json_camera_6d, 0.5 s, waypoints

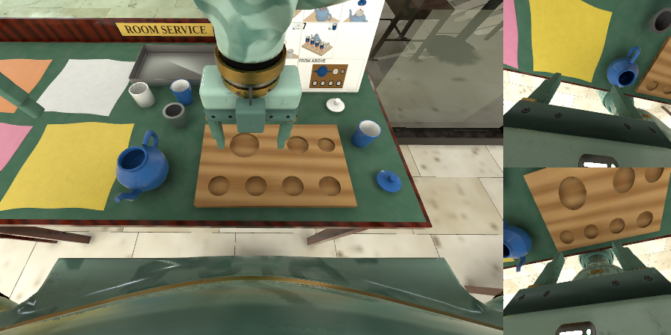R -1 -45 318, 0 45 89, 100 0 0, 89. L -397 -93 300, 0 46 89, 100 -1 0, 93. Base. Head 0 63. Camera 1270, 0 -45 -89
{"right": {"position": [-0.001, -0.045, 0.318], "rotation": [0.000, -0.890, 0.455, 1.000, 0.000, 0.000], "gripper": 0.089}, "left": {"position": [-0.397, -0.093, 0.300], "rotation": [-0.005, -0.890, 0.455, 1.000, -0.005, 0.002], "gripper": 0.093}, "base": [0.000, 0.000, 0.000], "head": [-0.001, 1.099]}

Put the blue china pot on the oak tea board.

{"right": {"position": [0.191, -0.042, 0.334], "rotation": [0.106, -0.882, 0.459, 0.994, 0.093, -0.052], "gripper": 0.049}, "left": {"position": [-0.322, -0.074, 0.320], "rotation": [-0.399, -0.816, 0.419, 0.917, -0.352, 0.187], "gripper": 0.088}, "base": [0.000, 0.000, 0.000], "head": [0.000, 1.099]}
